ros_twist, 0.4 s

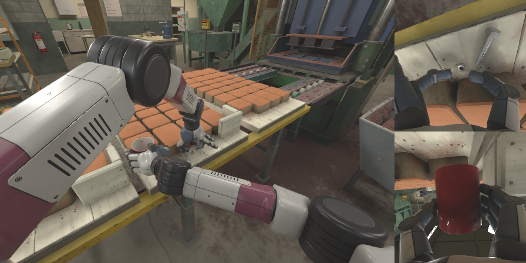R 573 347 895, 52 77 -37, -83 56 0, 71, tips 0 -47 145, 23 40 147, 0 42 147, -23 41 147. L 747 237 798, 16 6 -98, -59 81 -5, 27, tips 0 24 129, 23 -103 129, 0 -22 131, -23 -103 129. Camera 225 29 1284, 78 28 -57, 33 -94 0

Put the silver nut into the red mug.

right_twist: {linear: {x: 0.000, y: 0.000, z: 0.000}, angular: {x: 0.00, y: 0.00, z: 0.00}}
right_gripper: {position: 0.056}
right_thumb: {thumb_x: 0.000, thumb_y: 0.000, thumb_z: 0.000}
right_index: {index_x: 0.000, index_y: 0.000, index_z: 0.000}
right_middle: {middle_x: 0.000, middle_y: 0.000, middle_z: 0.000}
right_ring: {ring_x: 0.000, ring_y: 0.000, ring_z: 0.000}
left_twist: {linear: {x: 0.000, y: 0.002, z: -0.041}, angular: {x: 0.00, y: 0.00, z: 0.00}}
left_gripper: {position: 0.027}
left_thumb: {thumb_x: 0.000, thumb_y: 0.000, thumb_z: 0.000}
left_index: {index_x: 0.000, index_y: 0.000, index_z: 0.000}
left_middle: {middle_x: 0.000, middle_y: 0.000, middle_z: 0.000}
left_ring: {ring_x: 0.000, ring_y: 0.000, ring_z: 0.000}
